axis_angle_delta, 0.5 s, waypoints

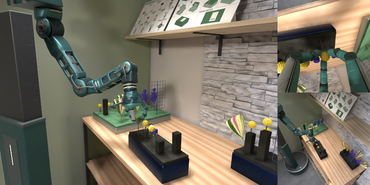R 172 -466 175, 36 -5 -93, 88 35 32, 21, tips 0 -17 150, 17 10 151, -17 10 151. Base. Camera -569 -897 489, 85 49 -21, 50 -86 1

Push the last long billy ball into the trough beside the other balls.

position: 0.3 0.2 3.6; rotation: -0.96 -0.25 0.09 0.6; gripper: 4.0; thumb: 0.0 -1.0 0.2; index: 0.8 0.5 0.1; middle: -0.7 0.4 0.1
base: 0.0 0.0 0.0
